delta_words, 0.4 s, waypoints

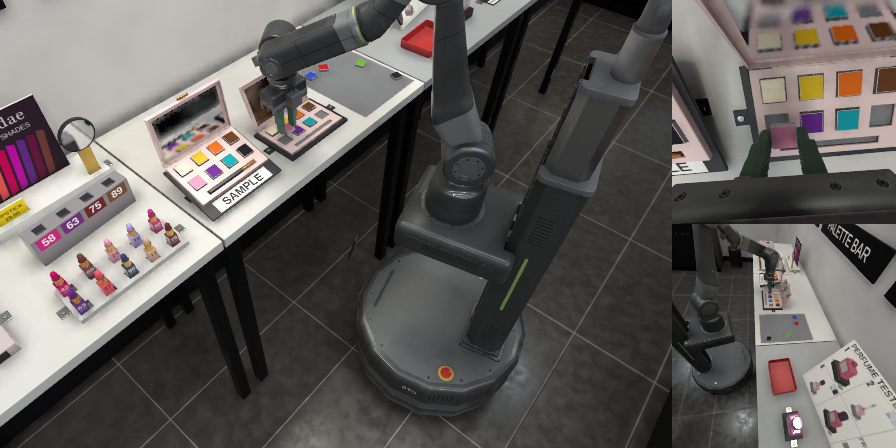R -113 793 986, 1 100 1, 66 -1 75, 28. Camera 1708, 1 77 64, 100 -1 0

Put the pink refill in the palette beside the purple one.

R left 7 down 11 near 6 tipleft 1 close 2
